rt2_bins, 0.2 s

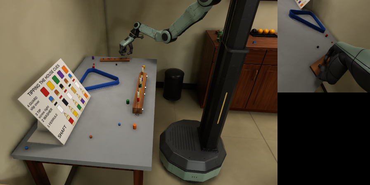R 638 -323 47, 3 2 -100, 84 54 3, 11, tips 22 35 128, 23 78 131, 8 52 89, -13 48 79. Base. Camera 346 1323 767, 9 -83 -55, -99 -11 1

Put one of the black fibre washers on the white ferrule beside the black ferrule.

0 128 129 126 128 128 128 230 128 128 128 128 128 128 128 128 128 128 128 128 128 128 128
